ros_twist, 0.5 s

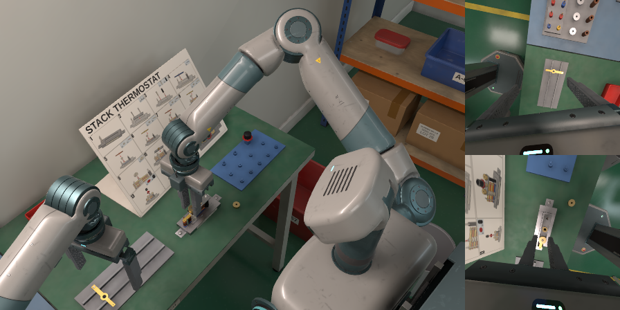R 491 21 70, 0 0 -100, -98 -20 0, 28. L 425 299 171, 0 0 -100, 90 43 0, 128. Base. Camera -79 407 1026, 49 -46 -74, -69 -72 -1

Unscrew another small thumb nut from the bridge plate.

right_twist: {linear: {x: 0.000, y: -0.001, z: 0.002}, angular: {x: 0.01, y: 0.01, z: 1.30}}
right_gripper: {position: 0.010}
left_twist: {linear: {x: 0.000, y: 0.000, z: 0.000}, angular: {x: 0.00, y: 0.00, z: 0.00}}
left_gripper: {position: 0.128}
cmd_vel: {linear: {x: 0.000, y: 0.000}, angular: {z: 0.000}}
